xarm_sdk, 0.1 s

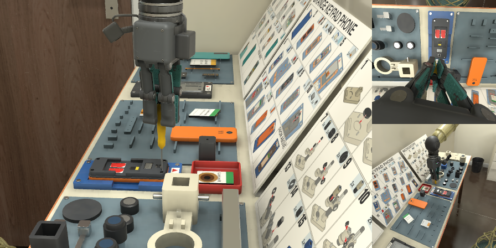R 639 -156 126, -2 0 -100, 27 96 0, 6. Base. Camera 726 -852 404, -6 92 -39, 100 7 0
arm.set_servo_cartesian([638.6, -155.9, 126.2, -180.0, -1.2, 164.5])
arm.set_gripper_position(48)
base.move(0.0, 0.0, 0.0)

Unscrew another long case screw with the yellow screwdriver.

arm.set_servo_cartesian([638.7, -155.6, 125.8, -179.6, -0.6, 139.5])
arm.set_gripper_position(0)
base.move(-0.1, 0.0, 0.0)
